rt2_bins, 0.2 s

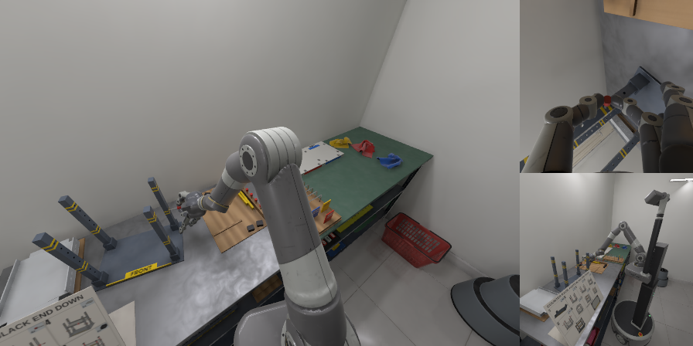R 637 380 151, 49 70 -52, -63 -12 -77, 9, tips 0 -15 175, 30 99 175, 0 17 177, -30 108 170. Base. Camera 23 138 806, 75 -17 -64, -22 -97 0

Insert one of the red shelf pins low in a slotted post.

0 127 140 128 128 128 128 255 128 128 128 128 128 128 128 128 128 128 128 128 128 128 128
